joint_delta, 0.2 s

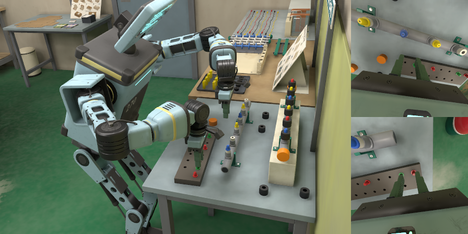R joints 121 52 -97 112 -89 86 -123, 470 -248 92, 1 -1 -100, 5 -100 1, 30. L joints 128 19 -101 91 101 -84 74, 509 53 130, 1 1 -100, 5 -100 -1, 30. Torso joints 419. Base. Camera 773 -1207 855, -32 81 -49, 94 33 -8

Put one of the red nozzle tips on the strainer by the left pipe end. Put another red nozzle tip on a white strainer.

R477528485527474477501500 L481443502499487515557500 T501
